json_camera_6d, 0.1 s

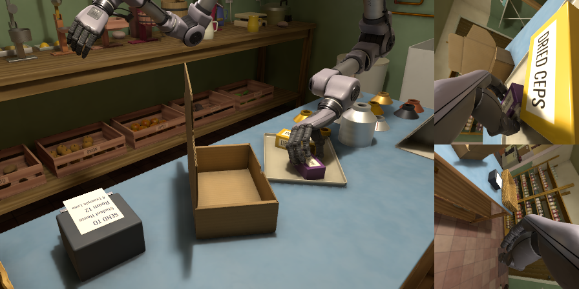R -411 -286 1035, -53 78 33, 7 43 -90, 10, tips 15 35 124, 21 59 126, 5 60 125, -12 60 122, -31 61 110. L 230 41 870, -4 99 -11, 96 7 29, 50, tips 15 -11 125, 23 -74 126, 5 -77 125, -13 -71 122, -33 -70 109. Base. Camera 471, 0 -89 -46
{"right": {"position": [-0.411, -0.286, 1.035], "rotation": [0.846, 0.455, 0.277, 0.066, 0.427, -0.902], "gripper": 0.010, "thumb": [0.015, 0.035, 0.124], "index": [0.021, 0.059, 0.126], "middle": [0.005, 0.060, 0.125], "ring": [-0.012, 0.060, 0.122], "little": [-0.031, 0.061, 0.110]}, "left": {"position": [0.230, 0.041, 0.870], "rotation": [-0.292, 0.091, 0.952, 0.955, 0.071, 0.286], "gripper": 0.050, "thumb": [0.015, -0.011, 0.125], "index": [0.023, -0.074, 0.126], "middle": [0.005, -0.077, 0.125], "ring": [-0.013, -0.071, 0.122], "little": [-0.033, -0.070, 0.109]}, "base": [0.000, 0.000, 0.000]}

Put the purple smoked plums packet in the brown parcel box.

{"right": {"position": [-0.411, -0.286, 1.035], "rotation": [0.846, 0.455, 0.277, 0.066, 0.427, -0.902], "gripper": 0.010, "thumb": [0.015, 0.035, 0.124], "index": [0.022, 0.059, 0.126], "middle": [0.005, 0.060, 0.125], "ring": [-0.012, 0.060, 0.122], "little": [-0.031, 0.061, 0.110]}, "left": {"position": [0.230, 0.041, 0.870], "rotation": [-0.293, 0.090, 0.952, 0.955, 0.068, 0.288], "gripper": 0.033, "thumb": [0.015, -0.019, 0.124], "index": [0.023, -0.071, 0.125], "middle": [0.005, -0.076, 0.125], "ring": [-0.013, -0.069, 0.122], "little": [-0.033, -0.071, 0.109]}, "base": [0.000, 0.000, 0.000]}
